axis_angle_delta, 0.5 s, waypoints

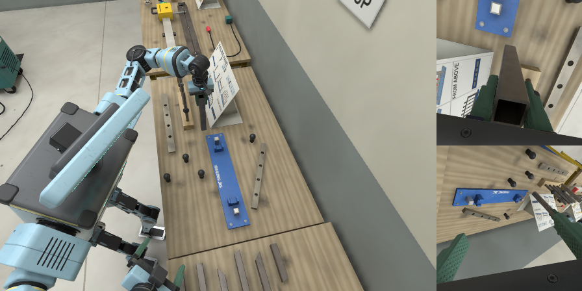R 411 -193 379, -3 76 -65, -85 32 42, 110. L 333 519 241, 0 0 -100, -91 -42 0, 30. Base. Camera 578 -290 1088, -11 56 -82, 98 20 0

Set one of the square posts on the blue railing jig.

right position: 0.0 0.0 0.0
left position: 7.1 -18.8 1.1; rotation: -0.05 0.03 -1.00 0.5; gripper: 0.0
base: 0.0 0.0 0.0
